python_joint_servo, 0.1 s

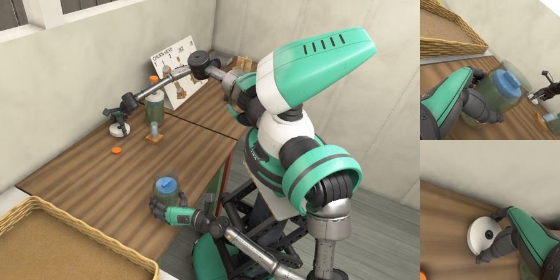R joints 106 73 -125 84 55 -62 96, 504 -566 27, -1 0 -100, 38 -93 -1, 86, tips 15 -3 125, 24 97 126, 6 97 125, -10 40 62, -21 39 56. L joints 6 36 -46 124 -5 -19 111, 388 -66 85, 11 -97 -24, -99 -11 1, 85, tips 15 1 125, 21 -99 125, 4 -100 126, -12 -99 122, -28 -96 106. Torso joints 246. Base. Camera 538 568 880, -32 -71 -63, -94 32 11
right.servo_j([1.847, 1.274, -2.175, 1.469, 0.954, -1.087, 1.675])
right.gripper.move(0.086)
right.move_thumb(0.015, -0.003, 0.125)
right.move_index(0.024, 0.097, 0.126)
right.move_middle(0.006, 0.097, 0.125)
right.move_ring(-0.010, 0.040, 0.062)
right.move_little(-0.021, 0.039, 0.056)
left.servo_j([0.105, 0.625, -0.804, 2.163, -0.086, -0.325, 1.931])
left.gripper.move(0.085)
left.move_thumb(0.015, 0.001, 0.125)
left.move_index(0.021, -0.099, 0.125)
left.move_middle(0.004, -0.100, 0.126)
left.move_ring(-0.012, -0.099, 0.122)
left.move_little(-0.028, -0.096, 0.106)
torso.move(0.246)
base.move(0.000, 0.000, 0.000)

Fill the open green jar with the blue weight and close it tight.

right.servo_j([1.905, 1.344, -2.145, 1.609, 0.880, -1.131, 1.637])
right.gripper.move(0.071)
right.move_thumb(0.016, 0.024, 0.128)
right.move_index(0.023, 0.081, 0.127)
right.move_middle(0.006, 0.084, 0.125)
right.move_ring(-0.010, 0.040, 0.059)
right.move_little(-0.021, 0.039, 0.054)
left.servo_j([0.101, 0.620, -0.801, 2.163, -0.091, -0.327, 1.931])
left.gripper.move(0.071)
left.move_thumb(0.017, -0.043, 0.120)
left.move_index(0.020, -0.077, 0.127)
left.move_middle(0.004, -0.087, 0.126)
left.move_ring(-0.012, -0.092, 0.123)
